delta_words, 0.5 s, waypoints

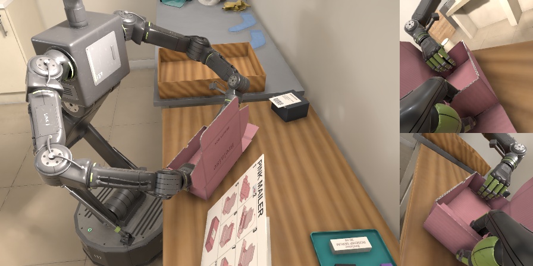R -62 827 752, 10 97 20, 42 -22 88, 4, tips 16 38 125, 22 58 124, 4 56 122, -13 54 120, -28 60 109. L 52 806 963, -1 99 -12, 55 11 83, 1, tips 15 -38 125, 21 -55 125, 4 -55 125, -13 -52 122, -28 -53 109. Base. Camera 1639, -2 62 78, 100 3 0

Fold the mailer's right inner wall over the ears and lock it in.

R right 0 tipaway 0 close 4t500513496i499486494m501488492r502505502l499500501 L right 2 down 13 near 6 tipaway 0 close 1t506458477i499521490m501513493r500502500l500502500 B500500500
